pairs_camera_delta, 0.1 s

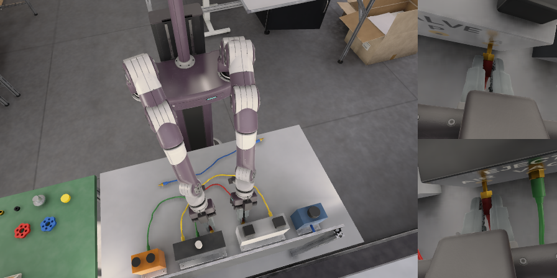R 6 353 970, 32 81 49, -94 33 7, 12. L 136 323 982, 1 90 43, -96 13 -26, 12. Base. Camera 1073, -5 -52 -85

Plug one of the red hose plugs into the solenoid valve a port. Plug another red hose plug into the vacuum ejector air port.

R: position x=+0 y=+5 z=-3 rotation rx=-0.1 ry=+0.1 rz=+0.2 grip=-12 | L: position x=+1 y=+4 z=-3 rotation rx=-0.3 ry=+0.0 rz=+0.0 grip=-12 | base forward=+0 left=+0 turn_left=+0.0
